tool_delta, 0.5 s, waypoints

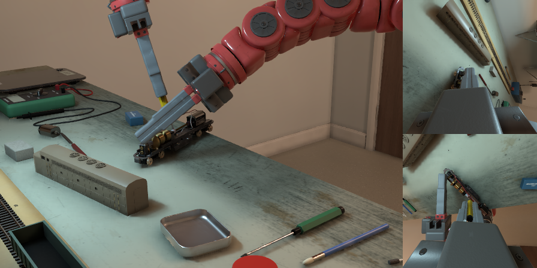R -73 193 799, 28 95 -14, -15 19 97, 10. L -91 240 711, -78 57 -28, -61 -78 11, 0. Camera 1140, -1 32 95, 100 3 0

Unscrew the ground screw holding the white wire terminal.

R500499502499500484491 L499499501501500500500
